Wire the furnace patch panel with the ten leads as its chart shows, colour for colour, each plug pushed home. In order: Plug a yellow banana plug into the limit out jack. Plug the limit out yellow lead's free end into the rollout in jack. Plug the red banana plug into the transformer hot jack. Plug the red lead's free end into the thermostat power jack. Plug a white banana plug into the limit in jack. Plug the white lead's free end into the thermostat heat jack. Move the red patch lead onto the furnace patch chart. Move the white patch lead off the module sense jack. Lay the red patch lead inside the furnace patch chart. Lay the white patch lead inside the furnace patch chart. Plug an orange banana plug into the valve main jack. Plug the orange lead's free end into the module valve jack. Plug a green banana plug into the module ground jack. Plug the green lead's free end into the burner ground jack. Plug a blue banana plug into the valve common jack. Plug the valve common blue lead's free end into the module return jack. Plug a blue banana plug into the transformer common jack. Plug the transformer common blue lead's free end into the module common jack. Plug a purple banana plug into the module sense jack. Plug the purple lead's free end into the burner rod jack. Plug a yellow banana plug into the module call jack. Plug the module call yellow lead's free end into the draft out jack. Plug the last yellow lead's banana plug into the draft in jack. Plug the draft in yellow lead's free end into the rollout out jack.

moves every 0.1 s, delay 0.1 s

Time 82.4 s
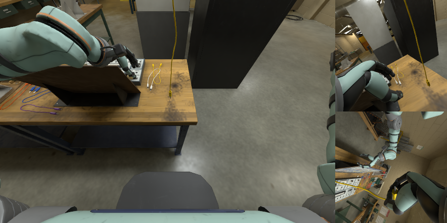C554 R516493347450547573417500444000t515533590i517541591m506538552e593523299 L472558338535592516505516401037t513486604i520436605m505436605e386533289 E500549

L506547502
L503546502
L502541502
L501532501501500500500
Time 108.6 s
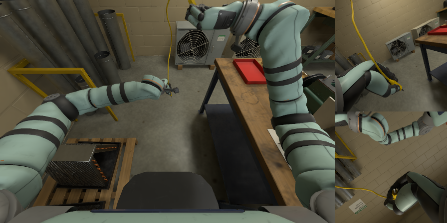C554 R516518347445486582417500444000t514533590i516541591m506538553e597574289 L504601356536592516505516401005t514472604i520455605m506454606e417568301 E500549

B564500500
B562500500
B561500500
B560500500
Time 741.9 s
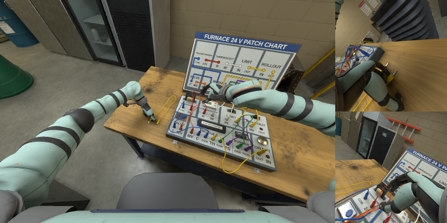C553 R543593341465592518508484598037t513515605i520564605m505564605e621559274 L473644346500600500423500564033t513492594i513430594m505463562e423581303 E500549

L499501499t500497497
L500500498t500496499i500503499
L501499497t501494500i501505500m500500499
L502499496i501505500
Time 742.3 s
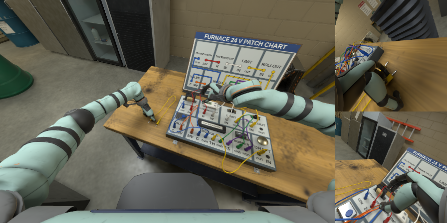C553 R543593341465592518508484598037t513515605i520564605m505564605e621559274 L473645345500600500424500564026t513488591i513434591m505463563e423581302 E500549

L503499496i501505500
L503499496t500496499i500505500
L503499496t500494499i500505500
L503499496t499501500i500502500
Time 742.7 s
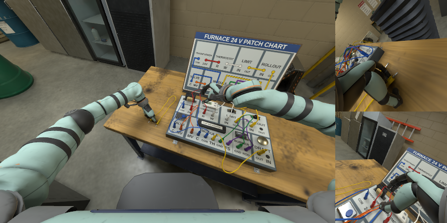C553 R543593341465592518508484598037t513515605i520564605m505564605e621559274 L475645344500600500423500564017t514482590i514441591m505463562e423582302 E500549

Lt500499499i501504499m500500498
L500498498t501496499i501507498m500500497
Lt501496499i501505499
Lt501495499i501505499m500500497
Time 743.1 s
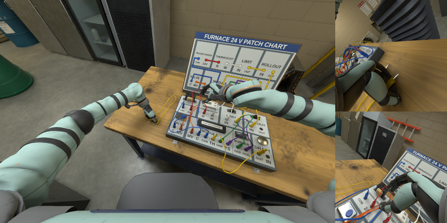C553 R543593341465592518508484598037t513515605i520564605m505564605e621559274 L475645343500600500423500564011t514479590i515447590m505463560e422582302 E500549

Lt500500501i499500502m500500503
Lt501497501i500502502
Lt500497501i500503502
Lt500496500i500504500
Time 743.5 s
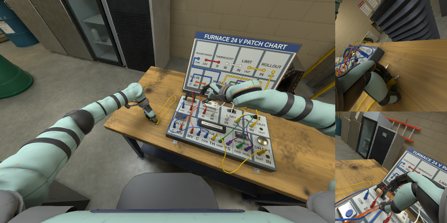C553 R543593341465592518508484598037t513515605i520564605m505564605e621559274 L475645343500600500423500564007t515476590i515449592m505464562e422582302 E500549

Lt500498500i501505500
Lt500499499i500502499
Lt501496498i501504497m500500498
Lt501493497i501506496m500500497
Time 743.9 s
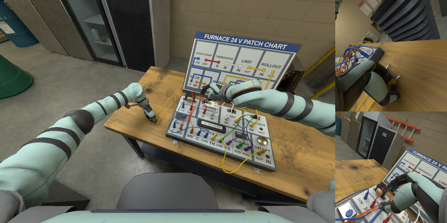C553 R543593341465592518508484598037t513515605i520564605m505564605e621559274 L475645344500600500423500564005t514475591i515452592m505464562e422582302 E500549

Li501505497
Lt501492497i501506498m500500497
Lm500500497
hold
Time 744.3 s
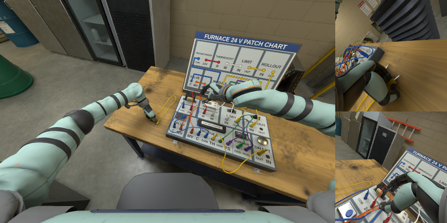C553 R543593341465592518508484598037t513515605i520564605m505564605e621559274 L476645343500600500423500564003t515473590i516453591m505463559e422582302 E500549

Lm500500497
hold
L500498499
L500496499m500500498
L499494499
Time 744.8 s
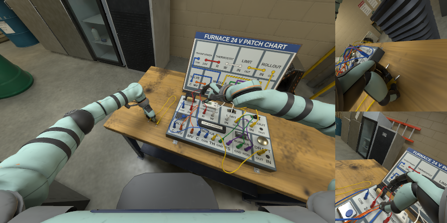C553 R543593341465592518508484598037t513515605i520564605m505564605e621559274 L476645343500600500423500564002t515473590i516453591m505463555e422582302 E500549

L499491499
L500486498m500499499
L500481497501500499500e491490502
L499474497503500497500
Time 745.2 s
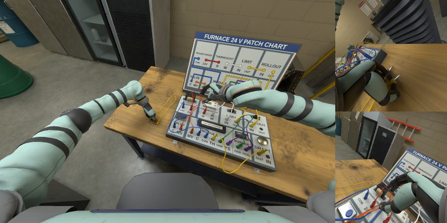C553 R543593341465592518508484598037t513515605i520564605m505564605e621559274 L476640343500600500423500564003t515473590i516453591m505463553e421580302 E500549

L499467496504500496500
L499460493506500495500
L499455492508499493500
L499452491509499492500
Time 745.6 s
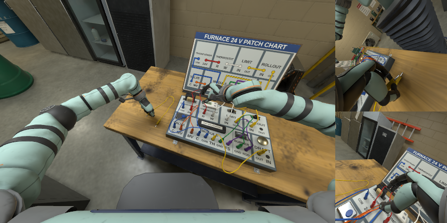C553 R543593341465592518508484598037t513515605i520564605m505564605e622559274 L476625342507599509423499564003t515473590i516453591m505462553e411575301 E500549

L500450491509500491500
L500450491510500491500
L500450491510499491500
L500450491510499491500
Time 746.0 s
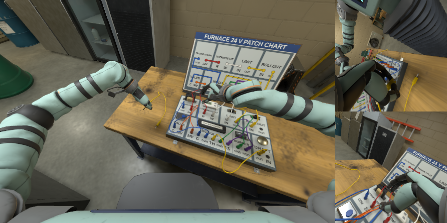C553 R543593341465592518508484598037t513515605i520564605m505564605e622559274 L476603339519595525422499563003t515473590i516453591m505462553e399568297 E500549

L500449490510500491500
L500450490510500491500
L500450491510499492500
L501450491510499492500
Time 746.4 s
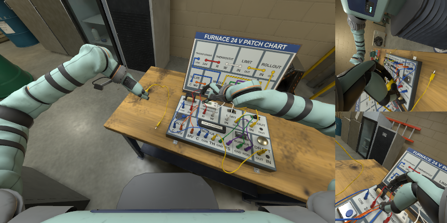C553 R543593341465592518508484598037t513515605i520564605m505564605e622559274 L477581335531587540422499562003t515473590i516453591m505462553e391562293 E500549

L501450491510500491500e490484494
L500450491511500491500
L500451491511499492500
L500451491511499492500
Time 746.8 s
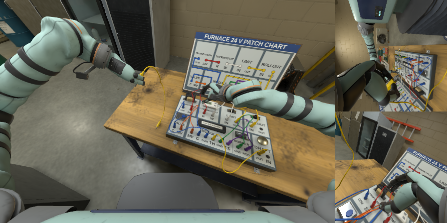C553 R543593341465592518508484598037t513515605i520564605m505564605e622559274 L477558332540574553421499561003t515473590i516453591m505462553e386554290 E500549

L501450491511500491500
L501451491510500491500
L501452493510499492500
L502453497510499493500
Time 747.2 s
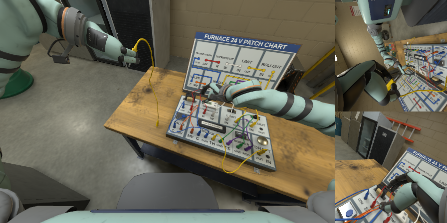C553 R543593342465592518508484598037t513515605i520564605m505564605e622559274 L477536329548559565420500560003t515473590i516453591m505462553e384548289 E500549

L504454502509500494500
L506457511506500495500
L508460520504500497500
L510463527
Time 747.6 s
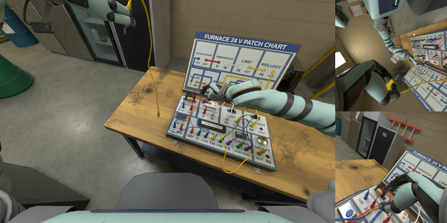C553 R543593342465592518508484598037t513515605i520564605m505564605e622559274 L480517332552548571420500560003t515473590i516453591m505462553e388541293 E500549

L511464531
L511468529
L509473524
L505480517
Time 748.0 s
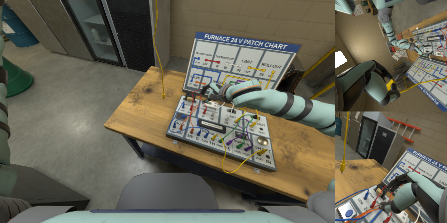C553 R543593341465592518508484598037t513515605i520564605m505564605e621559274 L485502345553547570420500560003t515473590i516453591m505462553e400531301 E500549

L503488509
L501494503
hold
L499499499
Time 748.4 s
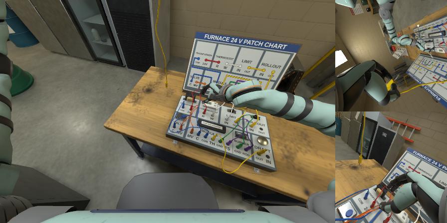C553 R543593341465592518508484598037t513515605i520564605m505564605e622559274 L486498349553547571420500560003t515473590i516453591m505462553e406527303 E500549

hold
hold
hold
hold
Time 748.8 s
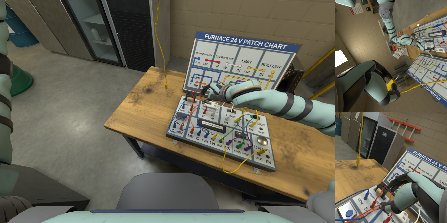C553 R543593341465592518508484598037t513515605i520564605m505564605e622559274 L486498349553547571420500560003t515473590i516453591m505462553e406527303 E500549

hold
hold
hold
hold
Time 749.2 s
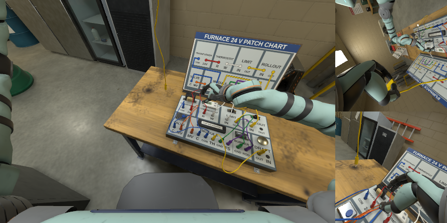C553 R543593341465592518508484598037t513515605i520564605m505564605e622559274 L486498349553547571420500560003t515473590i516453591m505462553e406527303 E500549

hold
hold
hold
hold
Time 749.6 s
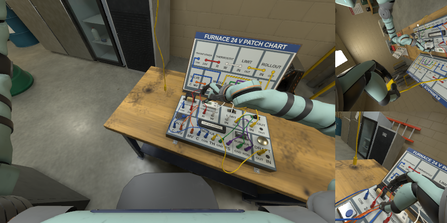C553 R543593341465592518508484598037t513515605i520564605m505564605e622559274 L486498349553547571420500560003t515473590i516453591m505462553e406527303 E500549

hold
hold
hold
hold
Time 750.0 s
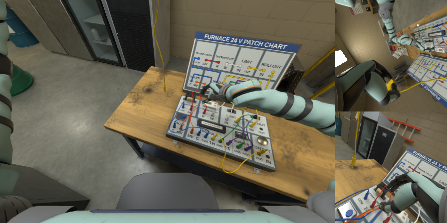C553 R543593341465592518508484598037t513515605i520564605m505564605e622559274 L486498349553547571420500560003t515473590i516453591m505462553e406527303 E500549

hold
hold
hold
hold
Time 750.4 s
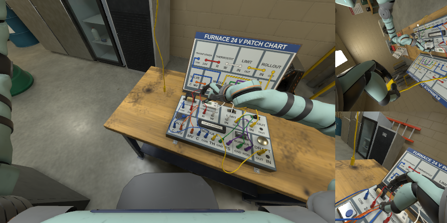C553 R543593341465592518508484598037t513515605i520564605m505564605e622559274 L486498349553547571420500560003t515473590i516453591m505462553e406527303 E500549

hold
hold
hold
hold
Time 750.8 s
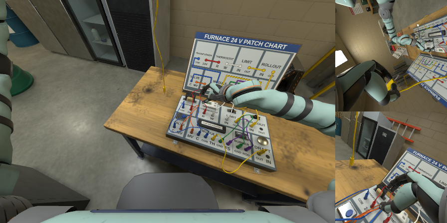C553 R543593341465592518508484598037t513515605i520564605m505564605e622559274 L486498349553547571420500560003t515473590i516453591m505462553e406527303 E500549

hold
hold
hold
hold
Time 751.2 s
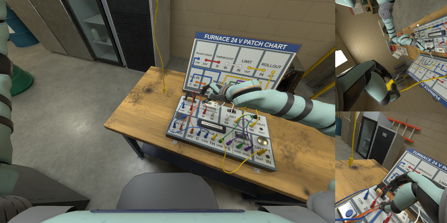C553 R543593341465592518508484598037t513515605i520564605m505564605e622559274 L486498349553547571420500560003t515473590i516453591m505462553e406527303 E500549

hold
hold
hold
hold
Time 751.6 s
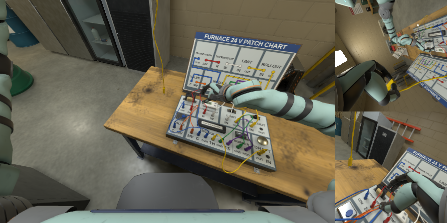C553 R543593341465592518508484598037t513515605i520564605m505564605e622559274 L486498349553547571420500560003t515473590i516453591m505462553e406527303 E500549

Lt501492496i501505499m500500499
hold
hold
hold
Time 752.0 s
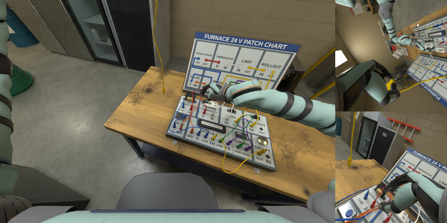C553 R543593341465592518508484598037t513515605i520564605m505564605e622559274 L486498349553547571420500560003t515473590i516452592m505462552e406527303 E500549

hold
Li500506496
hold
hold
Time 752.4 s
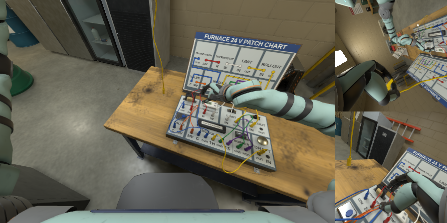C553 R543593341465592518508484598037t513515605i520564605m505564605e622559274 L486498349553547571420500560002t515473590i515452592m505462552e406527303 E500549

hold
hold
hold
hold
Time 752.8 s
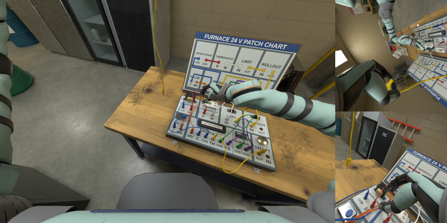C553 R543593341465592518508484598037t513515605i520564605m505564605e622559274 L486498349553547571420500560002t515473590i515452592m505462552e406527303 E500549

hold
hold
hold
hold
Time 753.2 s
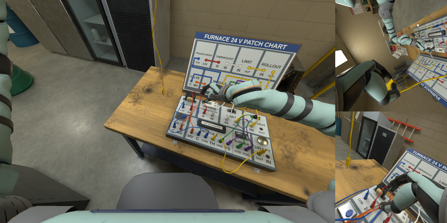C553 R543593341465592518508484598037t513515605i520564605m505564605e622559274 L486498349553547571420500560002t515473590i515452592m505462552e406527303 E500549

hold
hold
hold
hold
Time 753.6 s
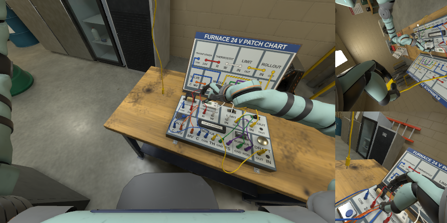C553 R543593341465592518508484598037t513515605i520564605m505564605e622559274 L486498349553547571420500560002t515473590i515452592m505462552e406527303 E500549

hold
hold
hold
hold
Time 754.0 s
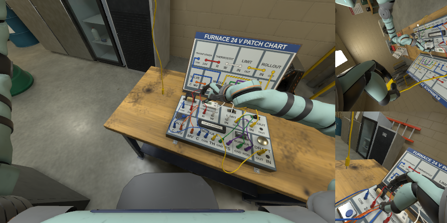C553 R543593341465592518508484598037t513515605i520564605m505564605e622559274 L486498349553547571420500560002t515473590i515452592m505462552e406527303 E500549

hold
hold
hold
hold
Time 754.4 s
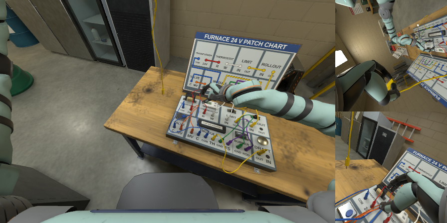C553 R543593341465592518508484598037t513515605i520564605m505564605e622559274 L486498349553547571420500560002t515473590i515452592m505462552e406527303 E500549

hold
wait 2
R490500503t500501500i500499500m500499500
R479501508t500506499i500497499m500497499 Lt500493497i501506497
R469503514t500502500i500499500m500498500
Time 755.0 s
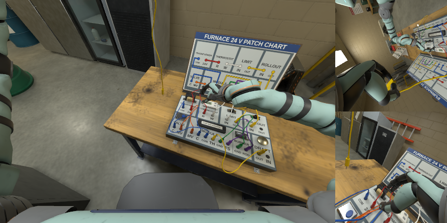C553 R541593342465592518508484598037t513515605i520563605m505564605e620560276 L486498349553547571420500560002t515473590i515452592m505462552e406527303 E500549

R460504518t500505499i500497499m500497499
R456505519t500498500i500501500m500500501
R456504519m500501500
R457504518
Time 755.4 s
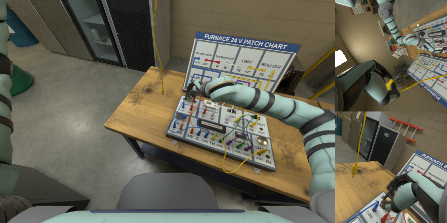C553 R525596350465592518508484598030t513519604i520561605m505561605e607567289 L486498350552547571420500560002t515472590i515452592m505462552e406527303 E500549

R458504517t500501501i500499501m500498500 L500498498
R462503514t500503500i500499500e462503519
R467502511t501508499i500497500m500495499
R473500506t500502500i500499500m500499500
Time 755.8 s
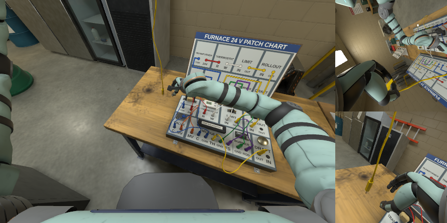C553 R507598359466592518508484598031t513518605i520562605m505561605e589571299 L486498349553547571420500560002t515472590i515452592m505462552e406527303 E500549

R479499501t500499500i500499500
R485498499
R490498498
R495498498
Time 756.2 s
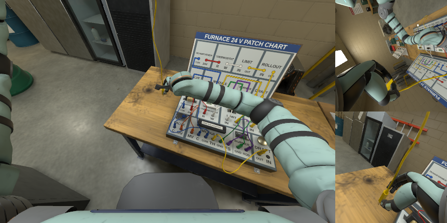C553 R497599361465592518508484598028t513519604i520560605m505560605e580572303 L486498349553547571420500560002t515472590i515452592m505462552e406527303 E500549

hold
hold
Rt500502500i500498500m500497500
Rt500504500i500496500m500495500
